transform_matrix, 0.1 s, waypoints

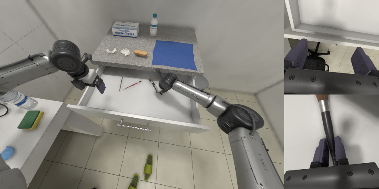R 634 -33 23, 30 25 -92, 64 -77 0, 17. L 435 290 233, 0 0 -100, 0 -100 0, 94. Camera 226 12 604, 50 9 -86, 18 -98 0
right matrix: 0.705 0.642 0.301 0.634 0.592 -0.766 0.250 -0.033 0.391 0.001 -0.920 0.023; gripper: 0.017
left matrix: 1.000 0.000 -0.001 0.435 0.000 -1.000 0.000 0.290 -0.001 0.000 -1.000 0.233; gripper: 0.094

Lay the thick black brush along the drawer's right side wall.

right matrix: 0.707 0.643 0.296 0.630 0.592 -0.766 0.250 -0.033 0.387 -0.001 -0.922 0.022; gripper: 0.000
left matrix: 1.000 0.000 0.000 0.436 0.000 -1.000 0.000 0.291 0.000 0.000 -1.000 0.234
